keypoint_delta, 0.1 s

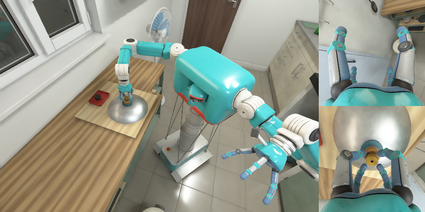R -175 729 713, 0 100 0, 70 0 -71, 39, tips 0 -26 123, 25 0 123, 0 26 123, -26 0 123. L 276 466 148, -71 54 -46, -52 5 86, 126, tips 0 73 123, 73 0 123, 0 -73 123, -73 0 123. Base. Camera 847, 4 75 66, 100 -6 0

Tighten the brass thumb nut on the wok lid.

R500499500488501472510500527t500501500i500500500m500500500r500500500 L500500500 B500500500
